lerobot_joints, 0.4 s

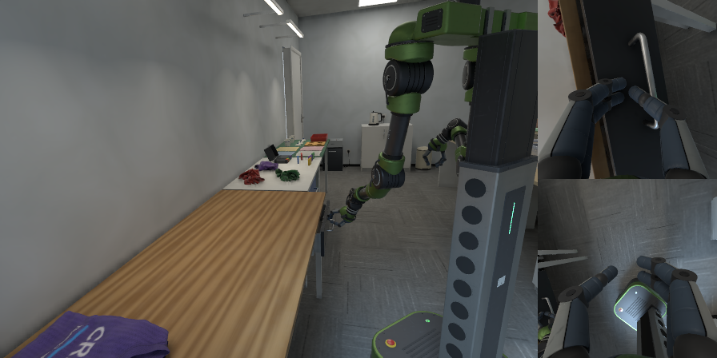R joints 49 -6 125 46 -97 98, 401 -449 986, 26 -16 -95, -73 -67 -9, 26, tips 0 -22 146, 12 21 147, -12 21 146. L joints -22 9 55 -16 -50 46, 596 112 723, 83 23 -50, -48 -13 -87, 4, tips 0 11 146, 12 -10 147, -12 -11 147. Torso joints 698. Base. Camera -616 1114 1411, 86 -44 -27, -47 -88 -6
{"right_j1.pos": 48.6, "right_j2.pos": -6.3, "right_j3.pos": 124.8, "right_j4.pos": 45.5, "right_j5.pos": -97.5, "right_j6.pos": 98.2, "right_grip.pos": 21, "right_thumb_x.pos": 0.0, "right_thumb_y.pos": -22.3, "right_thumb_z.pos": 145.7, "right_index_x.pos": 11.5, "right_index_y.pos": 21.0, "right_index_z.pos": 146.8, "right_middle_x.pos": -11.5, "right_middle_y.pos": 21.1, "right_middle_z.pos": 146.2, "left_j1.pos": -22.3, "left_j2.pos": 9.4, "left_j3.pos": 55.3, "left_j4.pos": -15.6, "left_j5.pos": -49.6, "left_j6.pos": 46.2, "left_grip.pos": 3, "left_thumb_x.pos": 0.0, "left_thumb_y.pos": 10.7, "left_thumb_z.pos": 145.5, "left_index_x.pos": 11.5, "left_index_y.pos": -10.1, "left_index_z.pos": 146.6, "left_middle_x.pos": -11.5, "left_middle_y.pos": -11.1, "left_middle_z.pos": 146.8, "t1.pos": 698.5, "forward.pos": 0.0, "left.pos": 0.0, "turn_left.pos": 0.0}

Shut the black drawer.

{"right_j1.pos": 48.4, "right_j2.pos": -6.3, "right_j3.pos": 124.8, "right_j4.pos": 45.4, "right_j5.pos": -97.4, "right_j6.pos": 98.3, "right_grip.pos": 21, "right_thumb_x.pos": 0.0, "right_thumb_y.pos": -22.2, "right_thumb_z.pos": 145.7, "right_index_x.pos": 11.5, "right_index_y.pos": 21.4, "right_index_z.pos": 146.9, "right_middle_x.pos": -11.5, "right_middle_y.pos": 20.9, "right_middle_z.pos": 146.2, "left_j1.pos": -21.5, "left_j2.pos": 10.2, "left_j3.pos": 53.7, "left_j4.pos": -17.1, "left_j5.pos": -48.3, "left_j6.pos": 47.0, "left_grip.pos": 10, "left_thumb_x.pos": 0.0, "left_thumb_y.pos": 10.2, "left_thumb_z.pos": 145.1, "left_index_x.pos": 11.5, "left_index_y.pos": -10.3, "left_index_z.pos": 146.5, "left_middle_x.pos": -11.5, "left_middle_y.pos": -28.1, "left_middle_z.pos": 151.8, "t1.pos": 698.5, "forward.pos": -0.1, "left.pos": -0.1, "turn_left.pos": 0.0}
